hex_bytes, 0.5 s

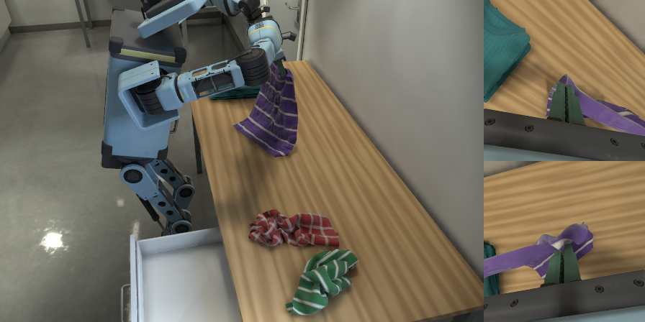R 168 756 1478, 37 92 8, 23 -1 -97, 3. L 108 752 1723, 36 93 9, 56 -14 -82, 2. Base. Camera 1893, 0 64 77, 100 0 0

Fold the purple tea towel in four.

800800800800800800FFD800800800800800800FFF83493B817
